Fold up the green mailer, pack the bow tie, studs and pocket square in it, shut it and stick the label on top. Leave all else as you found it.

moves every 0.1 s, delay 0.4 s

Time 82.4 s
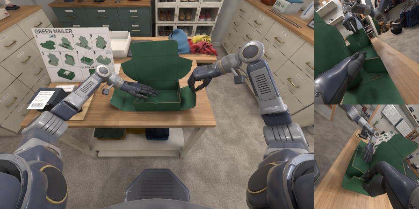C555 R543605345488599503404488524000t514539623i524550624m506553625r490541557l478541552e603597282 L475636351529594484404528494030t554396574i527357597m504347602r482355597l461378587e403597292 E500554

R472499502498500494500e487487519 L498517495t498501502
R474502502498500495500t503512496i498495497m500492495e486489517
R484501501499500497500t501504499i499498499m500497499 Lt502501502
R495497500t500499500i500501500m500501500 Lt502501502
R500487500t500498500i500501500m499502500
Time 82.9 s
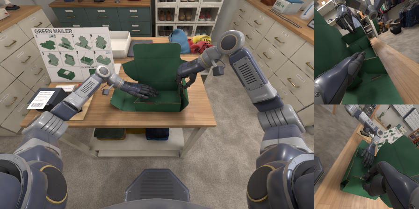C555 R528601346503600500403503525000t514539623i524551625m506554626r490542556l478542551e598588293 L475636350529594484404528494028t549394574i527357597m504347602r482355597l460377585e403597292 E500554

R504479500501500502500t500497500i500503500m499503500 Lt502502502
R517483501502501506500t500496500i500504500m500504500 Lt503502502
R530491502504502512500t500488501i500515501m500513500r500500503l501498502
R535496502504503515500t501491501r500499504l500499502 Lt506503502
R535497502504503515500r500498507l501498505e516523470 Ll500500501
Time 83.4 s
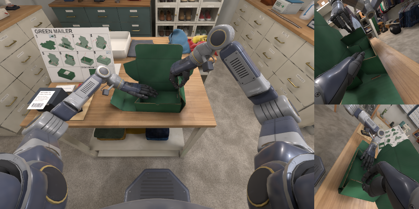C555 R524597346506600498403507524002t514537623i524552625m506555626r490542556l478542551e595584299 L475636350529594484404528495027t548394575i527357597m504347602r482355597l460377584e403597291 E500554

R534501502504502515500m501503500r500499504l500499503 Lt505503502
R533507501505502515500t500499500r500500504 Lt506503502
R531514501505503515500t500499500i500501500r500500502l500500502
R529519500504503514500r500500502 Lt506504502
R526522500504502514500r500500502
